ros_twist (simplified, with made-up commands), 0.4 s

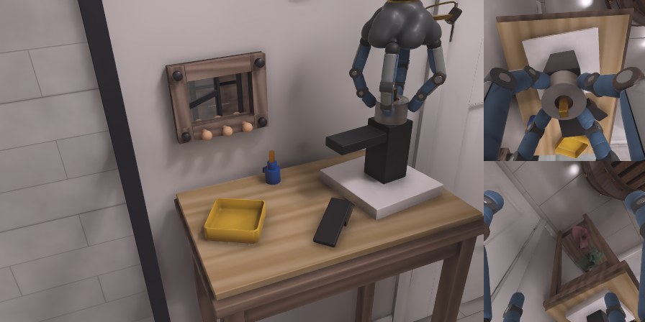R 496 -89 167, 0 0 -100, 0 100 0, 195, tips 0 -110 179, 109 0 179, 0 109 179, -109 0 179. L 640 222 205, 0 0 -100, -84 -54 0, 56, tips 0 37 180, 39 0 179, 0 -39 179, -37 0 179. Base. Camera 112 815 485, 79 -39 -46, -48 -88 -7

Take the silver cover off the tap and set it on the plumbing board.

right_twist: {linear: {x: 0.000, y: 0.000, z: 0.000}, angular: {x: 0.00, y: 0.00, z: 0.00}}
right_gripper: {position: 0.195}
right_thumb: {thumb_x: 0.000, thumb_y: 0.000, thumb_z: 0.000}
right_index: {index_x: 0.000, index_y: 0.000, index_z: 0.000}
right_middle: {middle_x: 0.000, middle_y: 0.000, middle_z: 0.000}
right_ring: {ring_x: 0.000, ring_y: 0.000, ring_z: 0.000}
left_twist: {linear: {x: 0.002, y: 0.000, z: 0.007}, angular: {x: 0.00, y: 0.00, z: 0.00}}
left_gripper: {position: 0.037}
left_thumb: {thumb_x: 0.000, thumb_y: -0.063, thumb_z: -0.034}
left_index: {index_x: -0.092, index_y: 0.000, index_z: -0.049}
left_middle: {middle_x: 0.001, middle_y: 0.090, middle_z: -0.046}
left_ring: {ring_x: 0.075, ring_y: 0.000, ring_z: -0.047}
cmd_vel: {linear: {x: 0.000, y: 0.000}, angular: {z: 0.000}}
